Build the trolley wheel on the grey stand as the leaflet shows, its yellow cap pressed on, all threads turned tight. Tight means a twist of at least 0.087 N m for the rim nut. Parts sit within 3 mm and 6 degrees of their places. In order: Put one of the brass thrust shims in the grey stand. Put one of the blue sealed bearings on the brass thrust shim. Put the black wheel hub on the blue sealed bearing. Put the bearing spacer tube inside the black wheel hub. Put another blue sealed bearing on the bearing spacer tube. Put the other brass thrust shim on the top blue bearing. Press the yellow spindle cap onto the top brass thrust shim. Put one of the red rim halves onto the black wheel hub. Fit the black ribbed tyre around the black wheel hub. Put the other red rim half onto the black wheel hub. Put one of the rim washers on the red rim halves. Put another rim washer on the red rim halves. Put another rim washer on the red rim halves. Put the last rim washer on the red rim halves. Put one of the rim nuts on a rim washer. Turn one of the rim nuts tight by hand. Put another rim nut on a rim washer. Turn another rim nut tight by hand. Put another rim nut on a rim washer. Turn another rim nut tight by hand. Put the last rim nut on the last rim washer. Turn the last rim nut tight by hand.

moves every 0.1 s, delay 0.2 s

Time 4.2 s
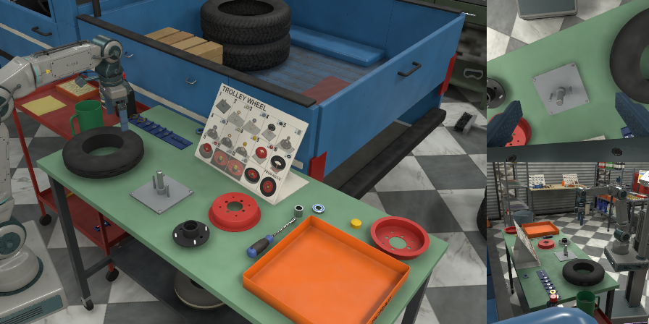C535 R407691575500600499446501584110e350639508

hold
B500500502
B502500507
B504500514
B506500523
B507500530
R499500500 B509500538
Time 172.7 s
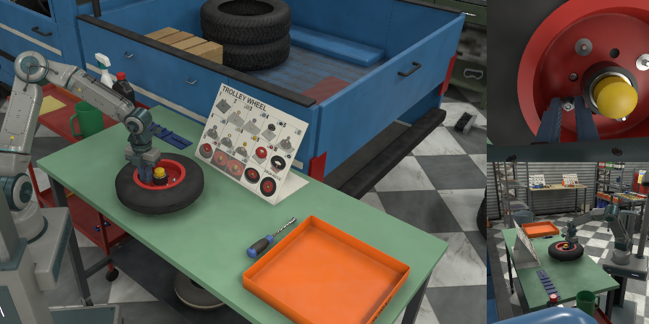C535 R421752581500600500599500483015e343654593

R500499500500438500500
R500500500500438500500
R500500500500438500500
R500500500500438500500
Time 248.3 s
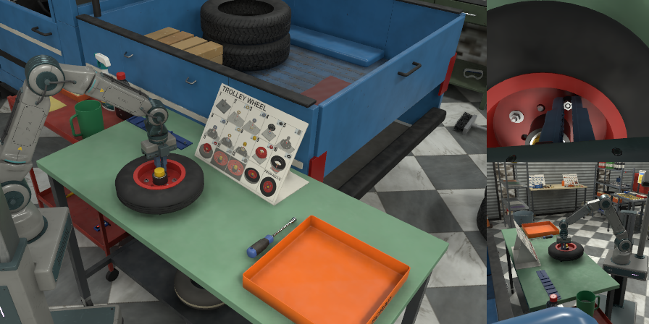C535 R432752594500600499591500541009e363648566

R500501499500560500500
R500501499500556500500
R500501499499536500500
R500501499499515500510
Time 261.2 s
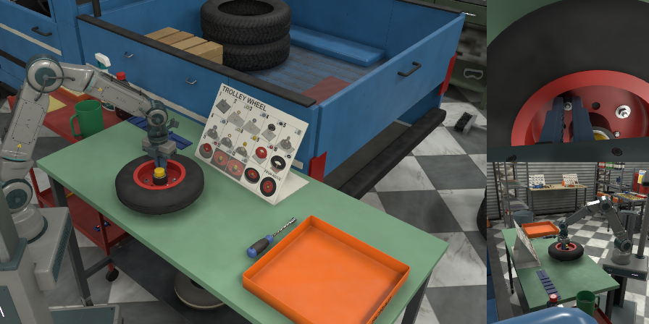C535 R432753594499600500586500448009e360649572

hold
hold
R499500500500486500500e502499494
R499500500500463500500
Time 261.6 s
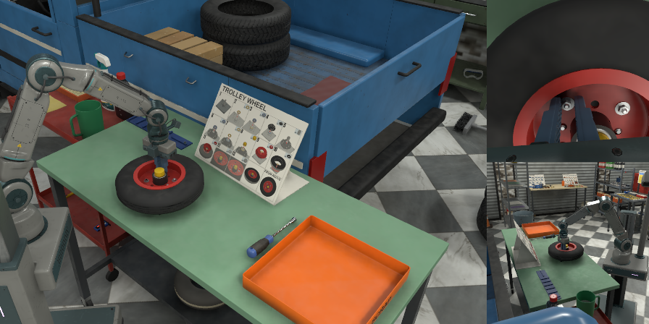C535 R433752594499600500585500448015e360649572

R500500499500445500500
R500500500500439500500
R500500500500438500500
R500499500500438500500
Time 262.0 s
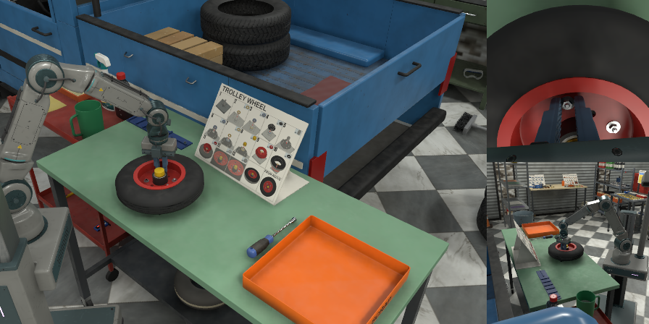C535 R433752594499600499598501521015e362648568

R500499500500438500500e506499486
R500500500500438500500
R501500500500438500500
R500500500500438500500
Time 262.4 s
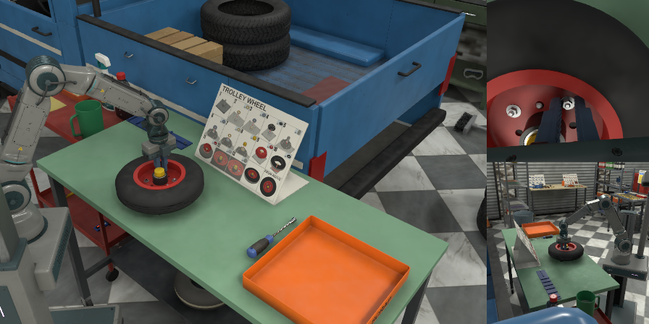C535 R433752594500600499556501583015e364648563

R500500500500438500500
R500500500500438500500
R500500500500438500500
R500500500500438501500
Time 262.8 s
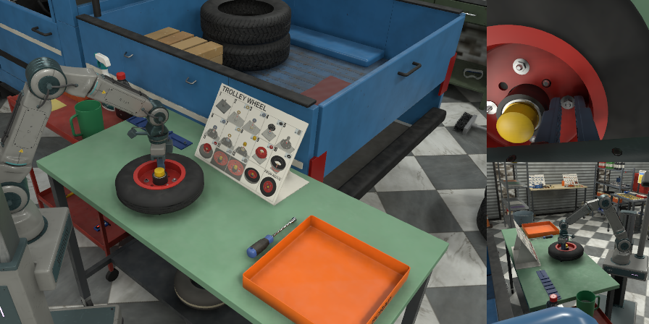C535 R433752594500600499473501596015e366648559

R499500500500438501500e508501487
R500500500500438500500
R500500500500438500500
R499500500500438500500
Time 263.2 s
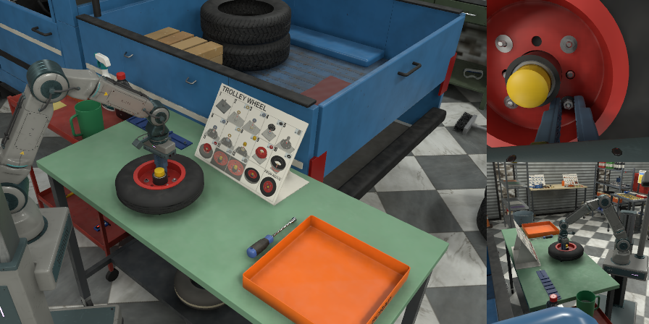C535 R433752594500600499409500541015e369648554

R500500500500438500500
R500500499500438500500
R500500500500438500500e508503485
R499500500500438500500
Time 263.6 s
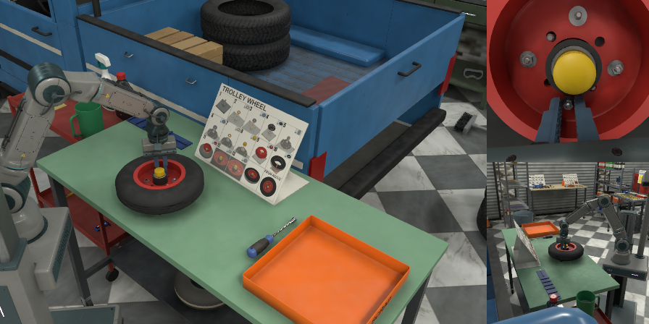C535 R433752594500600499410499456015e371649550

R500500500500439500500
R500500500500439500500
R500500500500451500500
R500500499500474500500
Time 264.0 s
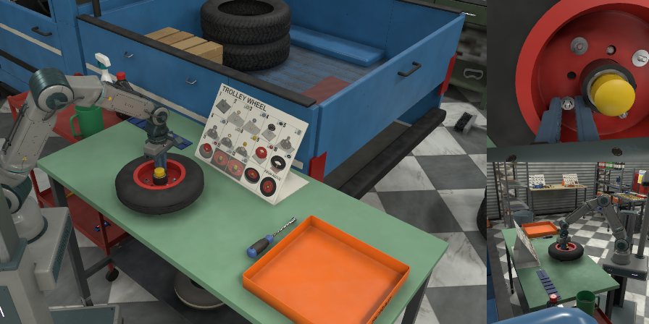C535 R433752594500600499475499403015e375650545

hold
hold
hold
R500500500500500500485
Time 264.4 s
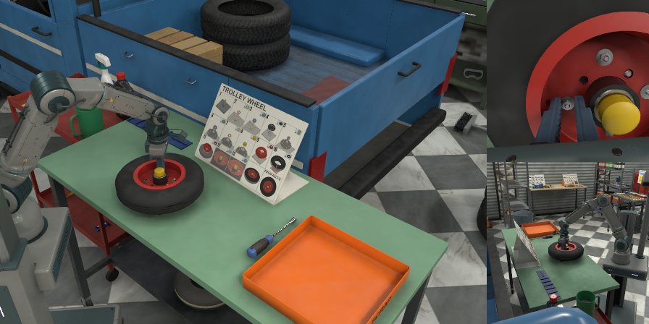C535 R433752594500600499498499400015e375651543

hold
hold
R500500500
R500500500500513500500
R500500500500536500500
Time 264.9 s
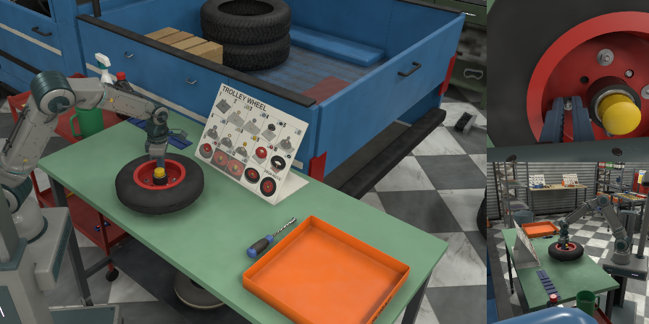C535 R433752594500600499498499400009e375651543

R500500500500555500500
R500500500500561500500e494497511
R500500500500562500500
R500500501500562500500
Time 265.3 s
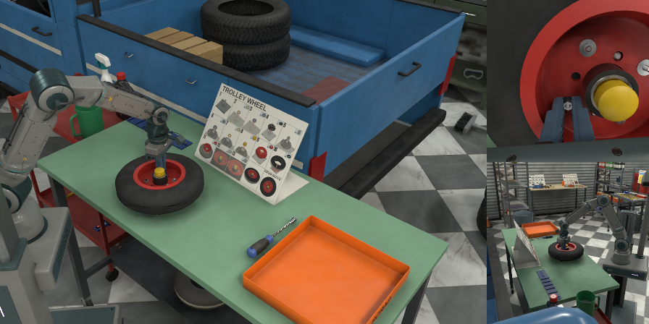C535 R433752594500600499438499421009e373649547

R500500501500562500500
R500500501500562500500
R501500501500562500500
R501500500500562500500
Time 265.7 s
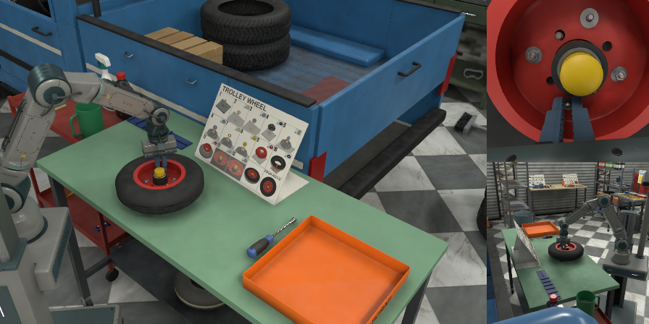C535 R433752594499600499401499486009e370648552

R501500500500562499500e495499509
R501500500500562499500
R501500500500562500500
R501500500500562500500
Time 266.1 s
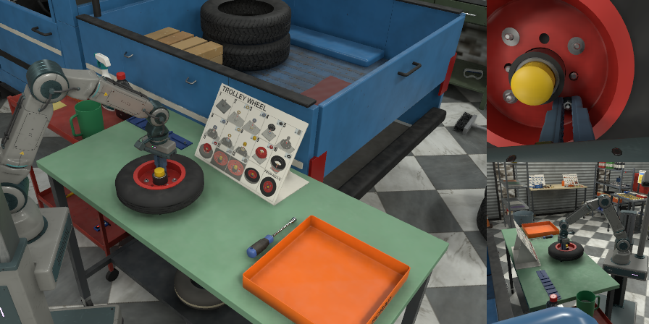C535 R432752594500600499426500567009e368648556

R501500500499562500500
R501500500499562500500
R501500500499562500500
R501500500500562499500e496500508
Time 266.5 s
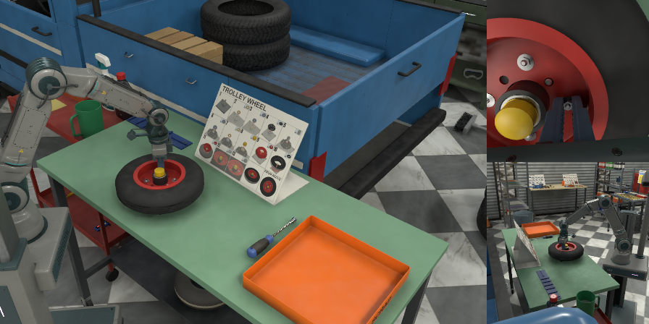C535 R432752594499600499514501599009e365648562

R501500500500562499500
R501500500500562500500
R501500500500562500500
R501500500499562500500
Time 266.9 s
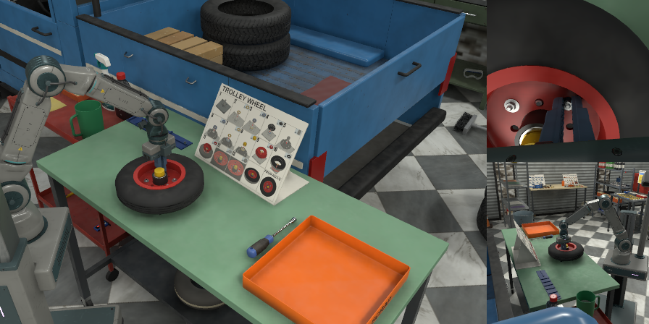C535 R432752594499600499579501562009e363648565

R501500500499562500500
R500500500499562500500
R500500500500549499500
R500500500500525499500e498500502
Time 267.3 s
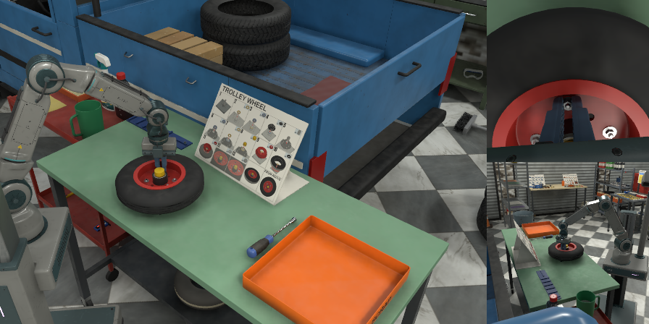C535 R433752594499600499598501479009e361649571

R500500500500507500510
R501500500500501500506
R500500500500500500500
hold
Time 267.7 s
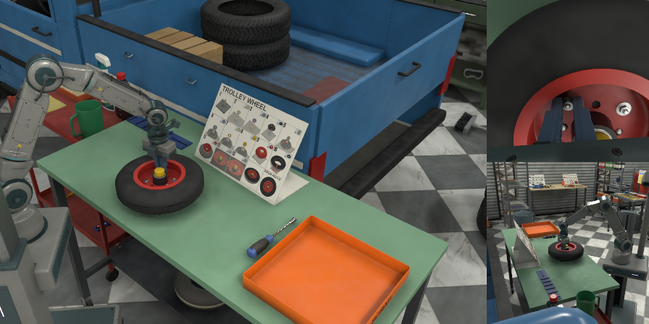C535 R433752594499600499585500448019e361649571

R500500499500486500500
R500499500500464500500
R500499500500446500500
R500499500500439500500
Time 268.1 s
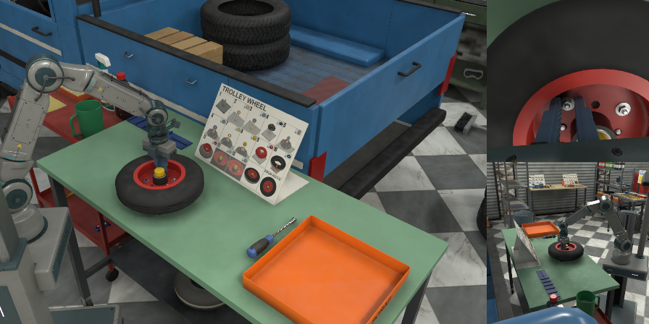C535 R433752594499600499591500459015e361648570

R500500500500438500500
R500500500500438500500
R500500500500438500500e506499486
R500500500500438500500
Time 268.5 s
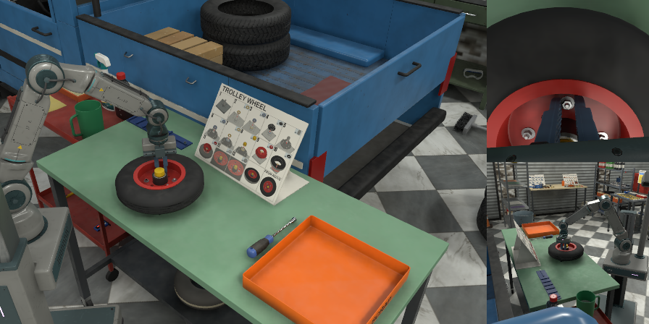C535 R433752594500600499586501551015e363648566

R500500499500438500500
R500500500500438500500
R500500500500438500500
R500500500500438500500
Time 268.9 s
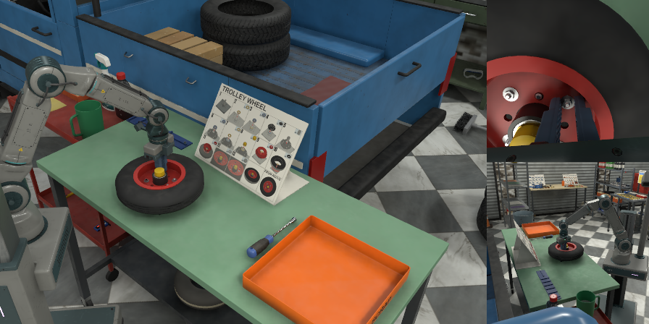C535 R433752594500600499527501596015e365648561

R500500500500438500500
R500500500500438500500e507501488
R500500500499438500500
R500500500500438500500
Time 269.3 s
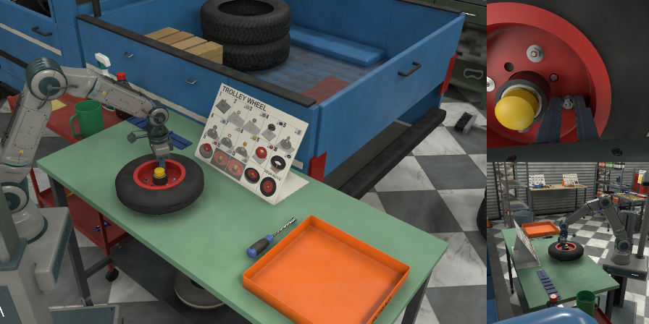C535 R433752594500600500435500576015e367648557

R499500501500438500500
R500500500500438500500
R500500500500438500500e508502486
R500500500500438500500
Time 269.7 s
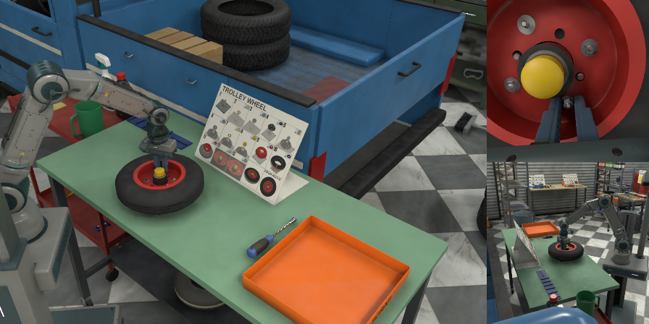C535 R433752594500600499400500509015e370648553

R500500499500438500500
R499500500500438500500
R499500500500438500500
R500500500500438500500
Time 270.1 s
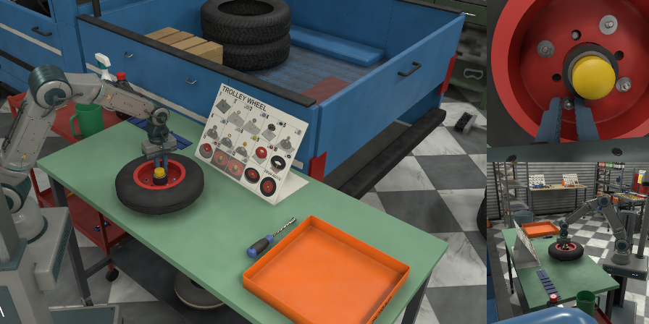C535 R433752594500600499429499430015e373649547

R500500500500451500500e508505486
R500500500500475500500
R500500499500493500500
hold
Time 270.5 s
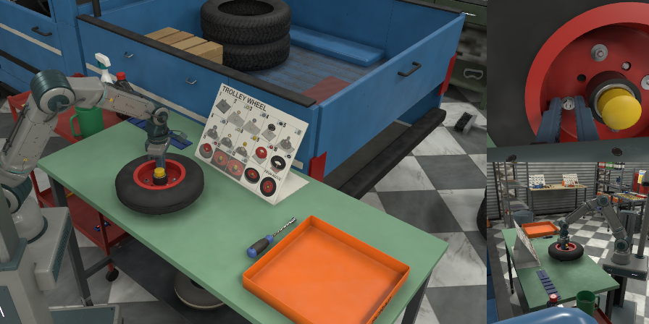C535 R433752594500600499496499400015e376651543

hold
R500500500500501500485
hold
R500500500500500500500
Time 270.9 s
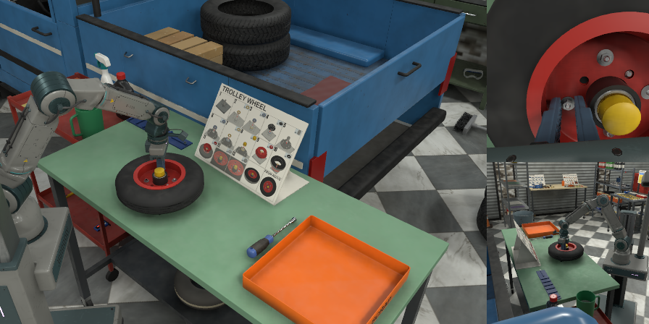C535 R433752594500600499498499400015e376651543

hold
R500500500500513500500
R500500500500536500500
R500500500500554500500
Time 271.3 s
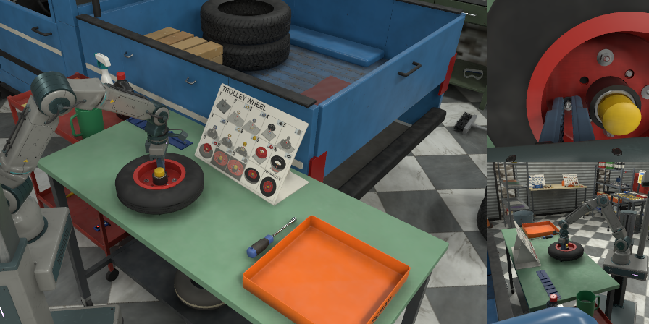C535 R433752594499600499492499400009e376651543

R500500500500561500500
R500500501500562500500
R500500501500562500500
R500500501500562500500
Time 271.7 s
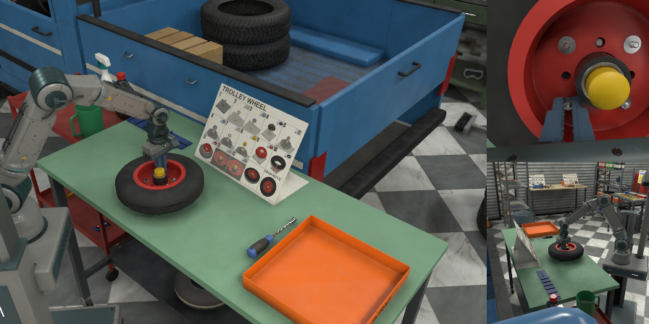C535 R433753594500600500423499437009e372649549

R500500501500562500500e495498510
R501500501500562500500
R501499501500562500500
R501499501500562500500
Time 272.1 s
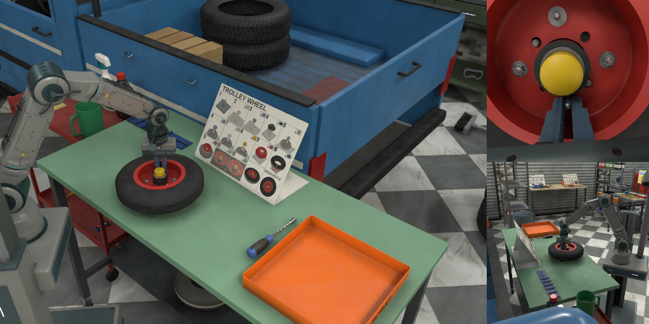C535 R433753594500600500402500518009e370648553

R501499501500562500500
R501500501500562500500
R501500501500562500500
R501500500500562500500e496500508
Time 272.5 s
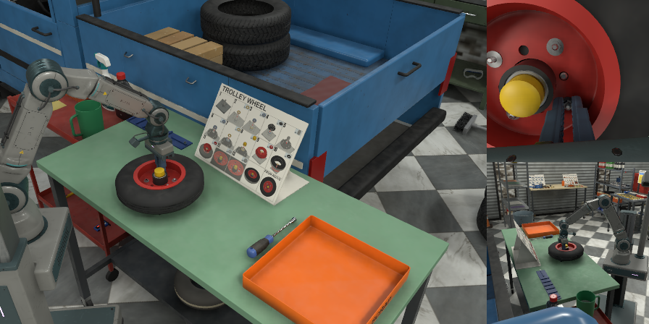C535 R432753594499600499451500587009e367648558

R501500500500562500500
R501500500500562500500
R501500500500562500500
R501500500499562499500
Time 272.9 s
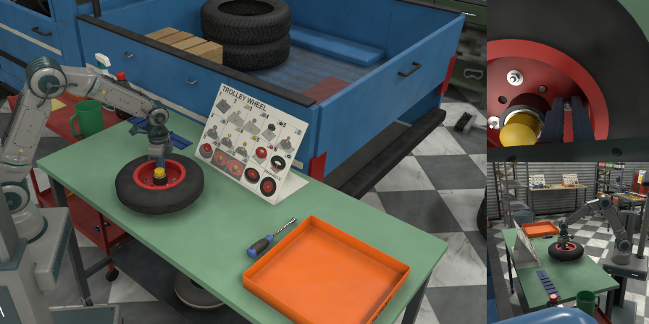C535 R432753594499600499535501593009e365648562

R501500500499562500500
R501500500500562500500e496501509
R501500500500562500500
R501500500500562499500
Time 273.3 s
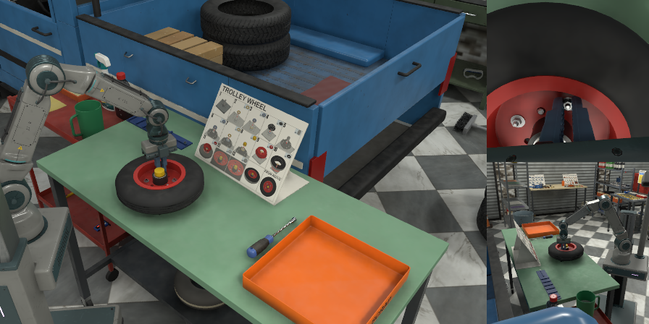C535 R432753594499600499594501533009e363648567

R500500500499562500500
R500500500500549500500
R500500499500527500500
R500500499
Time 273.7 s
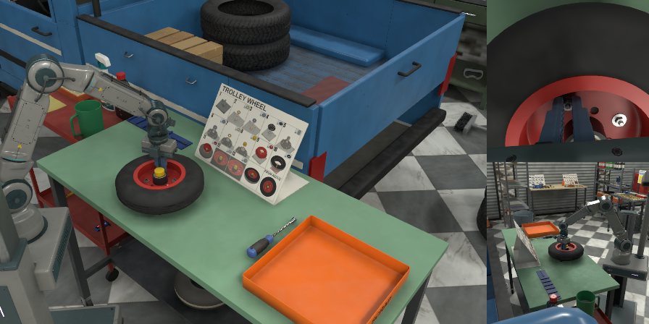C535 R433752594499600500587500451010e361649571

hold
hold
R500500499500500500510
R500500499500500500505
hold
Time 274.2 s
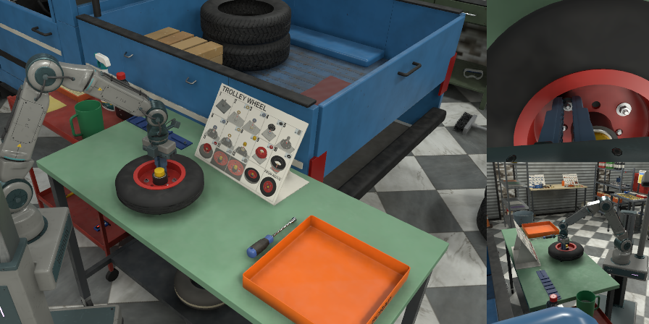C535 R433752594500600500586500448015e360649572

hold
hold
hold
R500491500
R500482501
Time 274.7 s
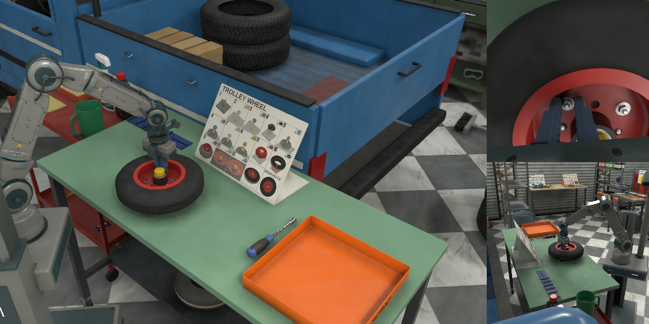C535 R433752594499600500586500448015e360649572

R500469503500498500500
R501463508500493500503
R505466520500483500500
R507477534500472500500e507505505
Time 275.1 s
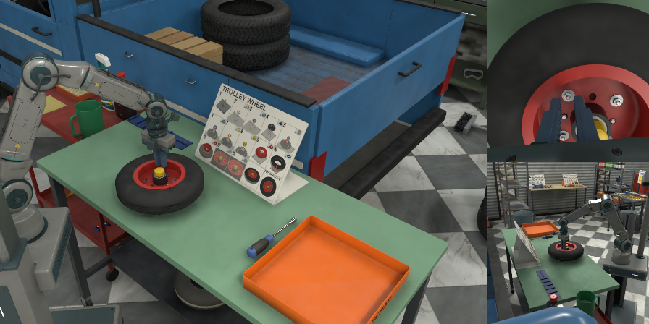C535 R433742595500600500588500452017e357647569

R510492545499463500500e516511513
R511503549499459500500
R511508551500457500500
R511510552501457500500
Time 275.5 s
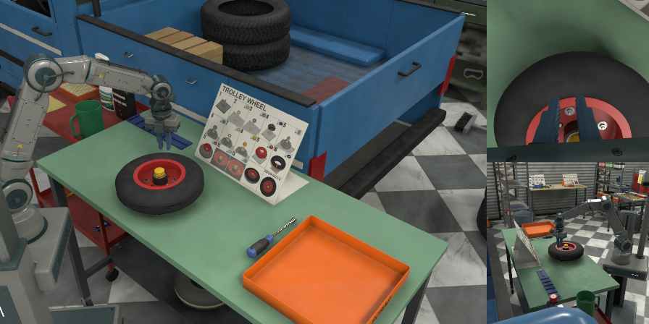C535 R437737614500600499600500504018e362650574

R510509552501457500500
R511510552500457500500
R511509552500456500500
R511511552500457500500
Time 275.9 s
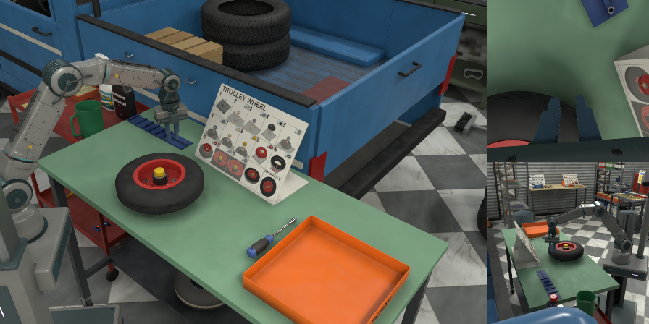C535 R441741635500600498579501561018e371660584

R511514551501457500500
R510521548501459500500
R508528537500469500500
R505533524500480500500
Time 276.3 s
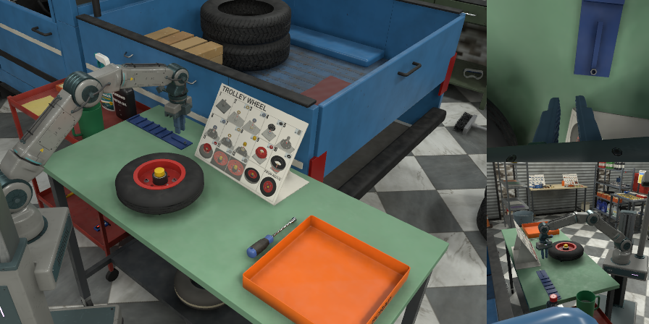C535 R445746653500600499537501593018e381677595

R502528512501490499500
R501518505501496499500
R500507501
R500503500
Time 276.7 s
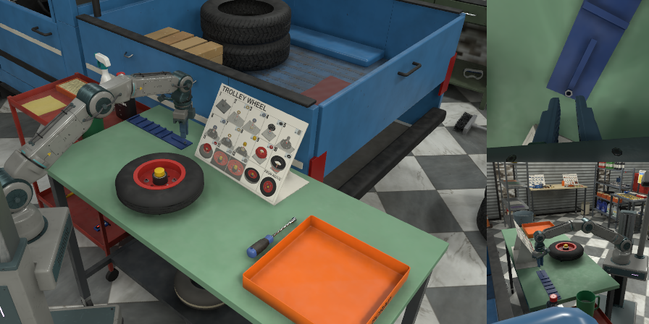C535 R446757660500600499519501598018e384685600

hold
hold
hold
hold
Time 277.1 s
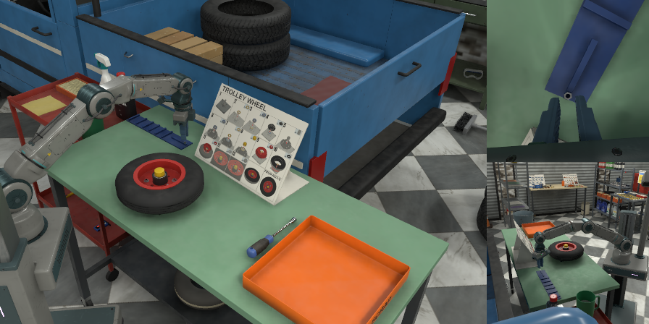C535 R446758660500600499519501598018e384686600

R500504500
R500508500
R500513500
R500513500
R500511500
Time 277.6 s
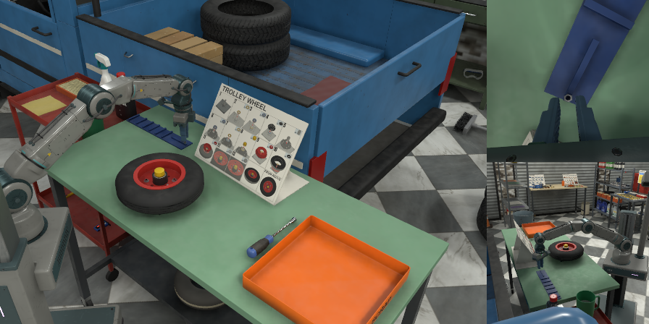C535 R446761660500600499519501598018e384686600

R500508500
hold
hold
hold
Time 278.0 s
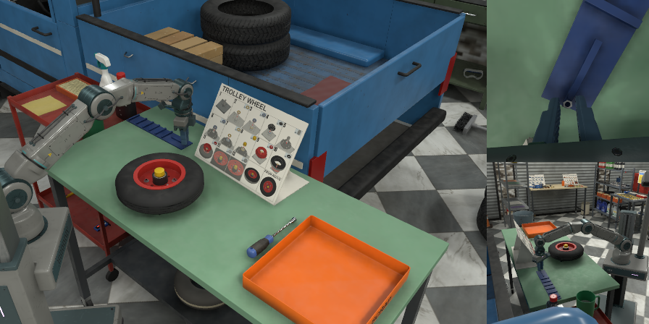C535 R446764660500600499519501598018e384687600

R500500500500501500482
hold
hold
hold
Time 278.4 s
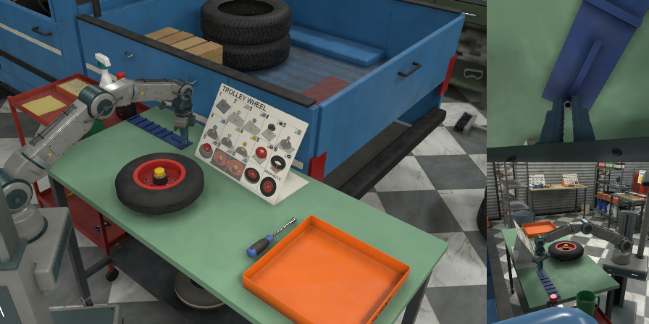C535 R446764660500600499520501598009e384687600

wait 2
R499491500
R499480499500498500500
R499462494500494500500
R498451486500488500500
R496451473500478500500e494464472
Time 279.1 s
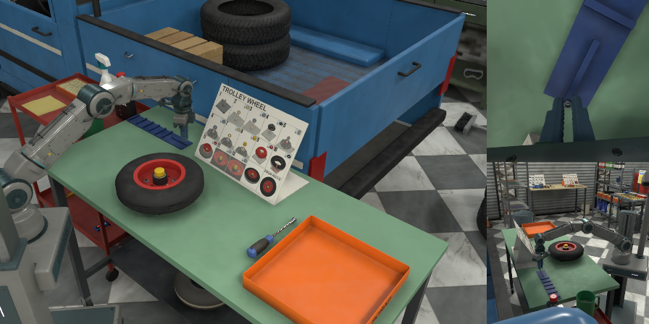C535 R446754659500600499515501599009e383684599

R494462460500467500500
R493477452500460500500
R492487450500457500500
R492493449500456500500
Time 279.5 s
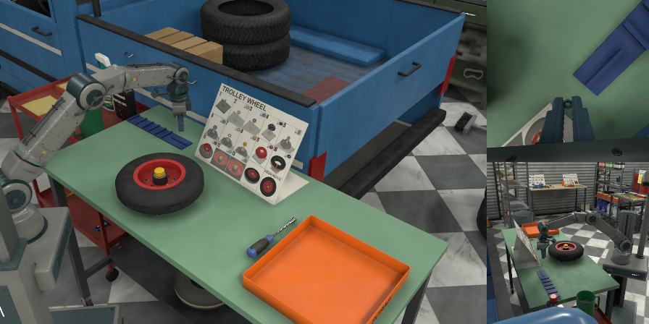C535 R444741645501600500475501597009e380668585

R492493448500456500500
R492493448499456500500
R492493449499456500500
R492493449499455500500
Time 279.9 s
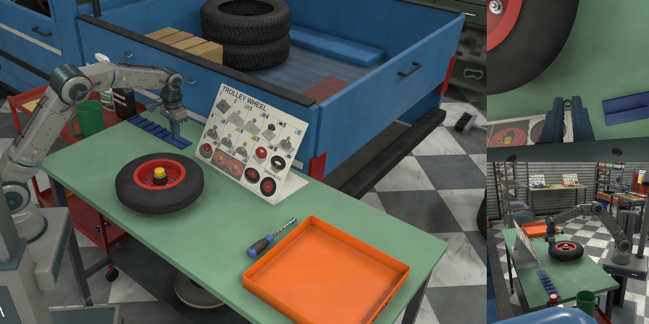C535 R441738621501600500419501558009e376656569

R492493448500455500500
R492493448500456500500
R492493449499456500500
R493493449499456500500
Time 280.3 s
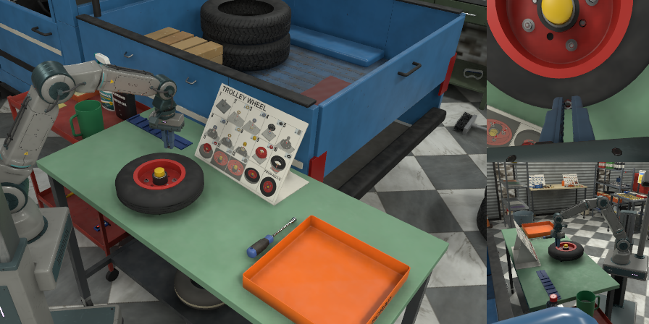C535 R438735603500600501400500508009e369648555

R492494449499456500500e483490473
R493498449499456500500
R493503452499459500500
R494515463499467501500
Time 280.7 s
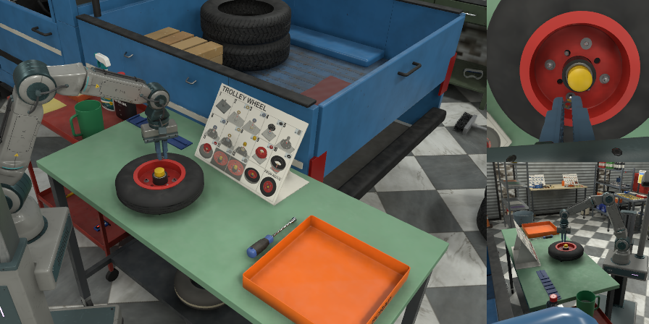C535 R435733582500600500414500448009e362644544

R496525474500477501500
R499526486500488500500
R499518494500495500500
R499509499
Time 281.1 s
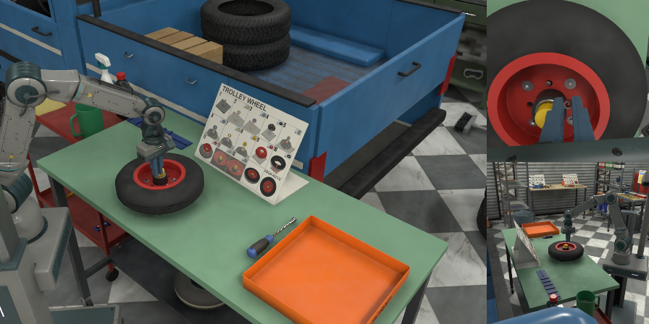C535 R434741570499600500437499422009e361643540

hold
hold
hold
hold
